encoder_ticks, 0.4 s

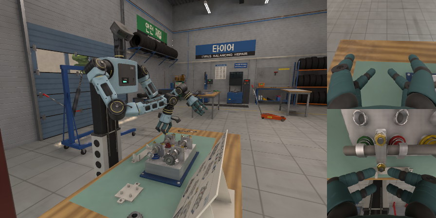R joints 33 12 -48 88 43 -111 142, 399 -56 141, -24 1 -97, -1 -100 0, 20, tips 19 -18 109, 19 18 109, -19 18 109, -19 -18 109. L joints 18 20 -21 107 6 -76 117, 593 204 245, 70 3 -71, 2 -100 -2, 112, tips 19 66 131, 19 -66 131, -19 -22 132, -19 23 131. Torso joints 866. Base. Camera 806 -949 463, -40 90 -17, 91 41 -1
2422,2182,1500,3054,2538,788,3659,20,19,-18,109,19,18,109,-19,18,109,-19,-18,109,2257,2276,1805,3268,2113,1184,3379,112,19,66,131,19,-66,131,-19,-22,132,-19,23,131,866,0,0,2048

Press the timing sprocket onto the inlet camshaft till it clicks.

2425,2182,1503,3060,2541,780,3662,20,19,-19,109,19,18,109,-19,18,109,-19,-18,108,2257,2276,1805,3268,2113,1184,3379,112,19,66,130,19,-66,131,-19,-22,132,-19,23,131,866,0,0,2048
